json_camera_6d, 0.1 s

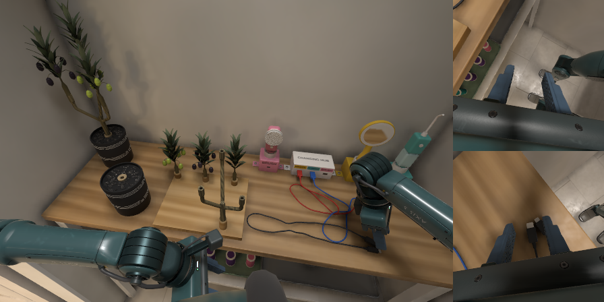R 392 214 557, 39 84 38, -58 54 -60, 42. L -14 280 471, 55 58 60, 11 66 -74, 42. Base. Head 8 42. Camera 579, 0 -74 -67
{"right": {"position": [0.392, 0.214, 0.557], "rotation": [0.712, -0.020, -0.701, -0.581, 0.545, -0.605], "gripper": 0.042}, "left": {"position": [-0.014, 0.280, 0.471], "rotation": [0.830, -0.470, -0.299, 0.108, 0.663, -0.741], "gripper": 0.042}, "base": [0.000, 0.000, 0.000], "head": [0.143, 0.735]}

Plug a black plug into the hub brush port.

{"right": {"position": [0.391, 0.222, 0.563], "rotation": [0.667, -0.003, -0.745, -0.636, 0.519, -0.571], "gripper": 0.042}, "left": {"position": [-0.014, 0.279, 0.471], "rotation": [0.830, -0.471, -0.299, 0.109, 0.663, -0.741], "gripper": 0.042}, "base": [0.000, 0.000, 0.000], "head": [0.143, 0.734]}
